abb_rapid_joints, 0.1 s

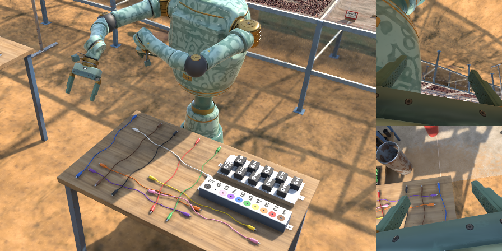R joints 81 27 -76 75 -144 73 14, 671 -140 348, 62 17 -77, 27 -96 0, 110. L joints 82 -2 -85 94 142 -90 144, 224 -146 344, -58 -27 -77, 43 -90 0, 110. Torso joints 471. Base. Camera 1551 1135 1341, -62 -49 -61, -64 76 4
T_ROB_R: MoveAbsJ [81.3,27.4,-75.9,74.9,-143.6,72.7,14.4], vmax, fine, tool0;
T_ROB_R: g_MoveTo 110.0;
T_ROB_L: MoveAbsJ [82.4,-2.4,-85.3,93.5,141.8,-90.3,144.5], vmax, fine, tool0;
T_ROB_L: g_MoveTo 110.0;
Set_torso [470.9];
Set_base [0.0,0.0,0.0];

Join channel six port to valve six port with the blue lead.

T_ROB_R: MoveAbsJ [80.9,27.3,-75.9,74.6,-143.7,72.3,14.4], vmax, fine, tool0;
T_ROB_L: MoveAbsJ [82.2,-2.4,-85.5,93.3,141.7,-90.3,144.2], vmax, fine, tool0;
